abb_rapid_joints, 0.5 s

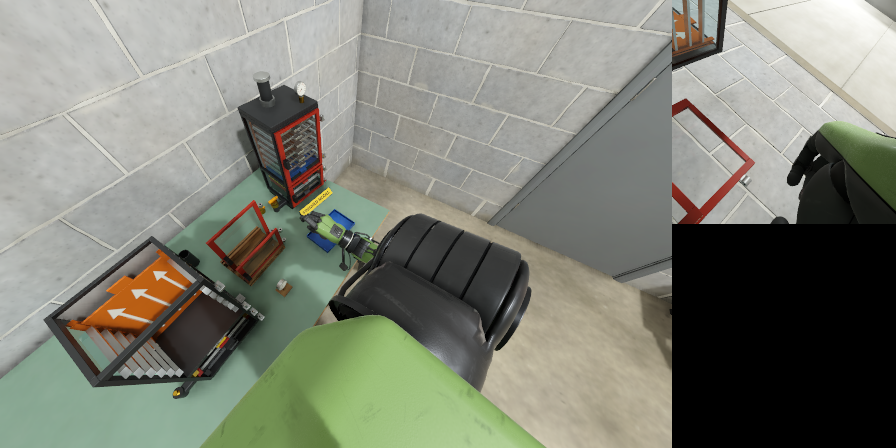R joints -13 26 69 58 15, 455 -304 889, 95 15 -27, 23 24 94, 20, tips 17 23 107, 17 72 108, 6 44 74, -10 40 66. Torso joints 779. Base. Head -49 57. Camera 96 -54 1521, 36 -42 -83, -76 -65 0
MoveAbsJ [-13.4,25.9,69.3,58.4,15.2], vmax, fine, tool0;
g_MoveTo 19.8;
Set_thumb [17.1,22.9,106.7];
Set_index [16.7,71.6,107.9];
Set_middle [6.3,43.7,74.1];
Set_ring [-10.0,40.2,66.1];
Set_torso [778.6];
Set_base [0.0,0.0,0.0];
Set_head [-49.2,56.5];

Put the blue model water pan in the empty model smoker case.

MoveAbsJ [-14.5,27.0,72.2,48.7,15.4], vmax, fine, tool0;
g_MoveTo 20.1;
Set_thumb [16.6,23.1,106.9];
Set_index [16.5,71.8,107.8];
Set_middle [6.3,43.5,73.8];
Set_ring [-9.9,40.2,66.2];
